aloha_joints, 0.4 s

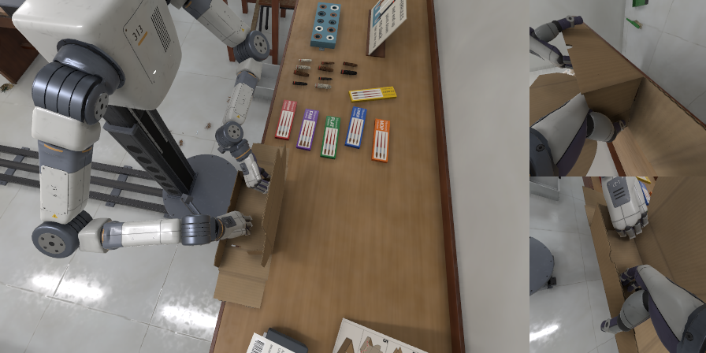R joints -22 41 5 118 54 -69 -34, 342 -322 826, -12 -13 -99, 69 70 -17, 81, tips 15 -1 125, 21 92 125, 4 97 125, -13 88 122, -27 89 109. L joints 42 8 -97 95 -11 -60 1, 441 -134 829, 79 15 -59, -5 98 18, 0, tips 18 -43 122, 24 -56 125, 4 -55 124, -12 -54 120, -27 -56 109. Torso joints 782. Base. Camera 518 -500 1676, -11 41 -90, 98 20 -3
[0.736, 0.142, -1.693, 1.655, -0.194, -1.041, 0.013, 0.00, 0.018, -0.043, 0.122, 0.024, -0.056, 0.125, 0.004, -0.055, 0.124, -0.012, -0.054, 0.120, -0.027, -0.056, 0.109, -0.391, 0.723, 0.082, 2.055, 0.949, -1.197, -0.586, 0.85, 0.015, -0.001, 0.125, 0.021, 0.092, 0.125, 0.004, 0.097, 0.125, -0.013, 0.088, 0.122, -0.027, 0.089, 0.109, 0.782, 0.000, 0.000, 0.000]

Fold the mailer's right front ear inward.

[0.733, 0.140, -1.698, 1.642, -0.188, -1.033, 0.013, 0.00, 0.019, -0.069, 0.109, 0.020, -0.038, 0.116, 0.004, -0.053, 0.123, -0.012, -0.053, 0.120, -0.027, -0.056, 0.109, -0.500, 0.742, 0.316, 2.201, 1.096, -1.228, -0.562, 0.82, 0.015, 0.002, 0.126, 0.021, 0.093, 0.126, 0.004, 0.095, 0.126, -0.013, 0.096, 0.122, -0.027, 0.096, 0.106, 0.782, 0.000, 0.000, 0.000]
